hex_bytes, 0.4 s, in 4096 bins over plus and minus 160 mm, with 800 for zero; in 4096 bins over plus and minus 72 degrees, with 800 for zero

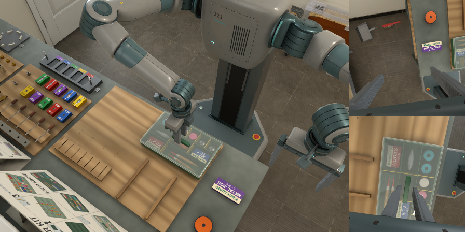R 9 971 587, -1 100 1, 56 0 83, 30. L 333 795 354, 0 100 0, -82 0 57, 128. Base. Camera 1053, -1 82 57, 100 1 0

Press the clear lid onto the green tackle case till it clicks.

B578885E7806801800735800800800800800800000800800800
